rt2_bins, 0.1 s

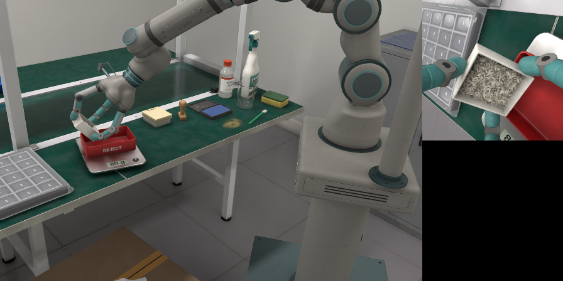R 770 82 860, 61 34 -71, -56 -46 -70, 72, tips 0 -45 178, 39 23 178, -42 24 179. Camera 196 1142 1463, 16 -86 -48, -97 -22 6

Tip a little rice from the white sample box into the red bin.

0 126 127 129 132 123 129 175 128 128 128 128 128 128 128 128 128
